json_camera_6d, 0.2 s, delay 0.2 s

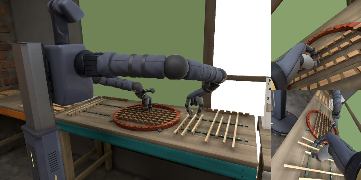R 304 115 987, 4 97 23, -77 -12 63, 24, tips 15 27 124, 23 67 126, 6 67 126, -10 40 66, -21 39 59. L 95 141 1382, 12 96 25, -46 28 -84, 7, tips 15 -36 124, 24 -57 126, 7 -58 125, -10 -40 62, -20 -38 55. Base. Camera 1269, -4 -97 -23
{"right": {"position": [0.304, 0.115, 0.987], "rotation": [-0.642, 0.205, -0.739, -0.766, -0.118, 0.632], "gripper": 0.024, "thumb": [0.015, 0.027, 0.124], "index": [0.023, 0.067, 0.126], "middle": [0.006, 0.067, 0.126], "ring": [-0.010, 0.040, 0.066], "little": [-0.021, 0.039, 0.059]}, "left": {"position": [0.095, 0.141, 1.382], "rotation": [0.880, 0.019, -0.475, -0.461, 0.276, -0.843], "gripper": 0.007, "thumb": [0.015, -0.036, 0.124], "index": [0.024, -0.057, 0.126], "middle": [0.007, -0.058, 0.125], "ring": [-0.010, -0.040, 0.062], "little": [-0.020, -0.038, 0.055]}, "base": [0.000, 0.000, 0.000]}

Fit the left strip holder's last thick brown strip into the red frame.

{"right": {"position": [0.303, 0.115, 0.987], "rotation": [-0.642, 0.205, -0.739, -0.766, -0.117, 0.632], "gripper": 0.025, "thumb": [0.015, 0.027, 0.125], "index": [0.023, 0.066, 0.126], "middle": [0.006, 0.067, 0.126], "ring": [-0.010, 0.040, 0.065], "little": [-0.021, 0.039, 0.059]}, "left": {"position": [0.095, 0.140, 1.383], "rotation": [0.880, 0.018, -0.475, -0.460, 0.277, -0.843], "gripper": 0.010, "thumb": [0.015, -0.034, 0.124], "index": [0.024, -0.059, 0.126], "middle": [0.006, -0.060, 0.125], "ring": [-0.010, -0.041, 0.062], "little": [-0.020, -0.038, 0.055]}, "base": [0.000, 0.000, 0.000]}
